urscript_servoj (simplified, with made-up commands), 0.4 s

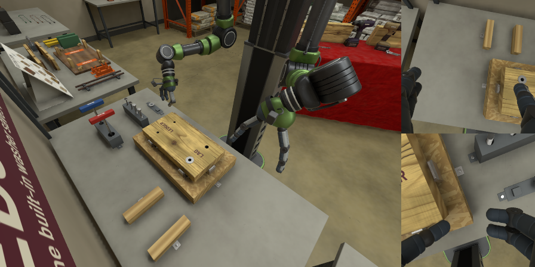R joints 13 -16 108 41 -81 85, 412 -226 939, 20 -5 -98, -27 -96 -1, 44, tips 0 -31 129, 12 30 131, -12 30 131. L joints 28 2 120 50 -107 78, 508 328 1133, 47 4 -88, 9 -100 0, 126, tips 0 75 145, 12 -73 147, -12 -74 147. Torso joints 812. Base. Camera 834 429 1525, -49 -47 -73, -71 71 2
right: servoj([0.2327, -0.2827, 1.8859, 0.7091, -1.4085, 1.4912])
right: rq_move(165)
right: set_thumb([0.000, -0.031, 0.129])
right: set_index([0.012, 0.030, 0.131])
right: set_middle([-0.012, 0.030, 0.131])
left: servoj([0.4904, 0.0264, 2.1020, 0.8764, -1.8648, 1.3700])
left: rq_move(0)
left: set_thumb([0.000, 0.075, 0.145])
left: set_index([0.012, -0.073, 0.147])
left: set_middle([-0.012, -0.074, 0.147])
set_torso([0.812])
set_base([0.000, 0.000, 0.0000])

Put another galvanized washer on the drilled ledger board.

right: servoj([0.5768, -0.1148, 1.6625, 0.6973, -1.6535, 1.2965])
right: set_index([0.012, 0.030, 0.130])
left: servoj([0.4901, 0.0258, 2.1031, 0.8758, -1.8648, 1.3704])
left: set_index([0.012, -0.074, 0.146])
set_base([0.000, 0.000, -0.0002])
